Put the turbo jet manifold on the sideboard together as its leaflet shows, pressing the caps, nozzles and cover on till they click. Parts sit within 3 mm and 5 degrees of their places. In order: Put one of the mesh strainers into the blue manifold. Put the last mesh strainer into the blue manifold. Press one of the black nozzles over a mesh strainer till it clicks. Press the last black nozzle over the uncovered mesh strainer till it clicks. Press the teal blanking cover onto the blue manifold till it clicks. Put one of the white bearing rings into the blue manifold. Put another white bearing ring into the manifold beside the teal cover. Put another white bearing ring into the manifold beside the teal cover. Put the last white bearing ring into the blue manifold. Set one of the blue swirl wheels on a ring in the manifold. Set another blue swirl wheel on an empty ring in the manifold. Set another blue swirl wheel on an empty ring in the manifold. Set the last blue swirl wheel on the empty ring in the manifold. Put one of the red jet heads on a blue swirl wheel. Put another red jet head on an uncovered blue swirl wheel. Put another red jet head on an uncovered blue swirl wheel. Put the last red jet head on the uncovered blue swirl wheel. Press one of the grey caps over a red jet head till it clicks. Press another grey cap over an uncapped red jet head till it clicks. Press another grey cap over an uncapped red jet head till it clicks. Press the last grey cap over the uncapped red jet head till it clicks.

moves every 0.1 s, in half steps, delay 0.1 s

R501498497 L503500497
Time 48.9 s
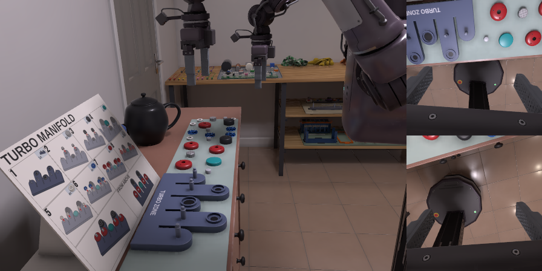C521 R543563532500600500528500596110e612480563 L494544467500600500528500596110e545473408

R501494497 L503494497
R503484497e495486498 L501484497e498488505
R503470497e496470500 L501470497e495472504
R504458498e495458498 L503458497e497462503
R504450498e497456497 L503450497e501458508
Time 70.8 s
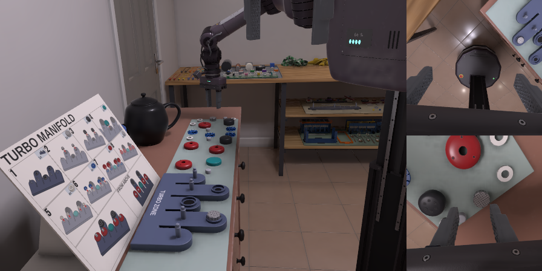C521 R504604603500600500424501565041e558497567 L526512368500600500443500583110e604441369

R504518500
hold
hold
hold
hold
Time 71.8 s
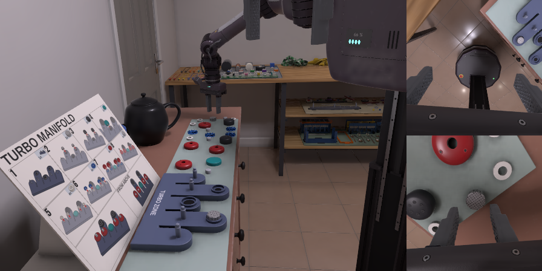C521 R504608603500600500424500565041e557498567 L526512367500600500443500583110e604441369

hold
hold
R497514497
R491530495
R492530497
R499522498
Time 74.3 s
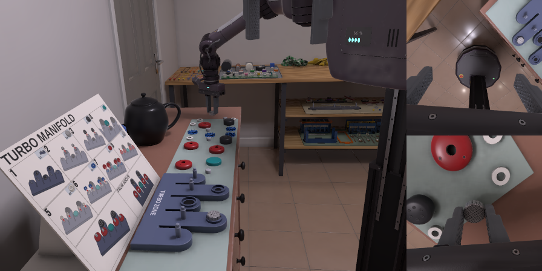C521 R502604600500600501425499566028e560497567 L526512368500600500443500582110e605441369

R503440420e543480504
R502464402
R502484393
R502494393
R505498394
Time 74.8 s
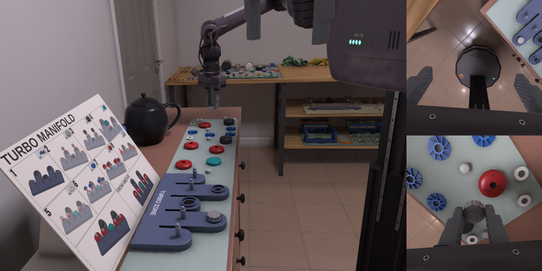C521 R502595574500600501424499566028e569493568 L526512367500600500443500582110e604441369

R505500394e498512501
R505500394e492516501
R503498394
R503498394
R502498393
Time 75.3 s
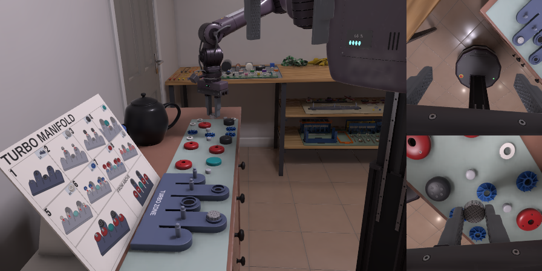C521 R503595548500600501425499566028e568495568 L526512367500600500443500582110e604441370

R505498394
R506498395e447518494
R503498394e437520490
R503498394e422516481
R505500394e415516473
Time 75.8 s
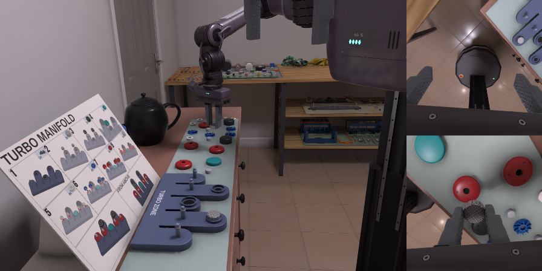C521 R503595516500600501424499566028e550500565 L526512367500600500443500583110e605441369

R503498394497500499500
R505498394
R505498394
R506498395
R504498396
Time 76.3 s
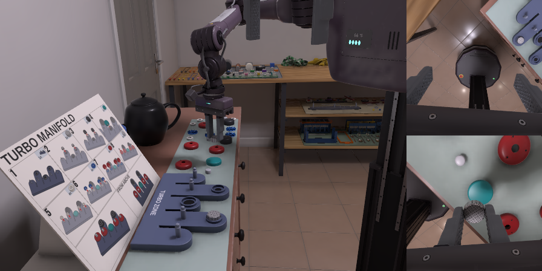C521 R503595489500600500424500566028e531503556 L526512367500600500443500583110e605441369

R503498394
R503498394
R505498394e427506400
R506500395e435490393
R505500404e448482398
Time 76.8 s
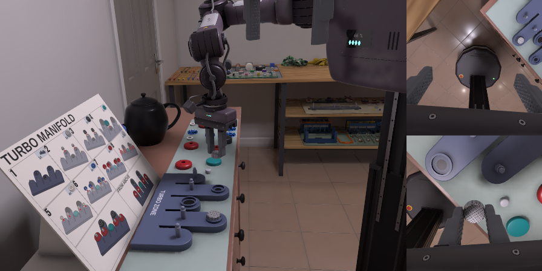C521 R503595457500600500425500566028e505505527 L526512367500600500443500582110e605441369

R505502420500500500500e462484412
R503506445
R504508468
R503506488
hold
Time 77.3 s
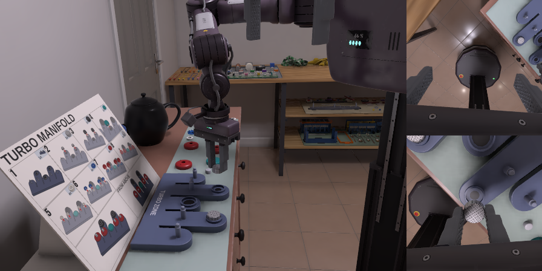C521 R503597444500600500425500566028e500504513 L526512367500600500443500583110e605441370

hold
hold
hold
hold
hold
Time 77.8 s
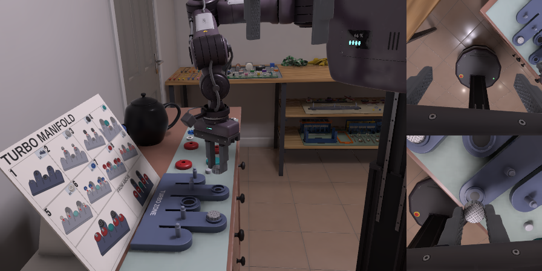C521 R503597444500600500425500566028e499504513 L526512367500600500443500583110e605441370

hold
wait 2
R503520501
R503542501
R502544499
R502534499
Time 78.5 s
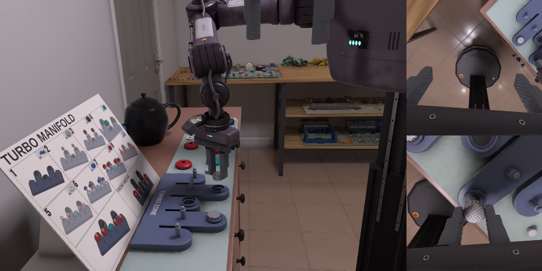C521 R503603444500600500425500566028e499506512 L526512367500600500443500583110e605441370

R504524500
R503516501
R504514500
R504512498500500500510
R502506499
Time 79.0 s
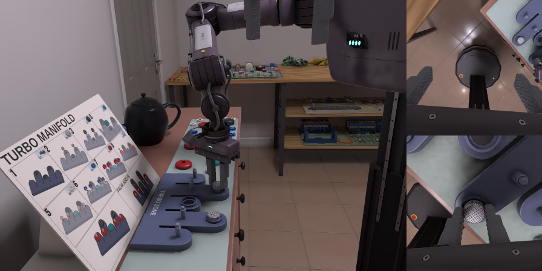C521 R503610444500600500425500566028e499509511 L526512367500600500443500583110e605441370

hold
hold
hold
hold
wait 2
R502468506
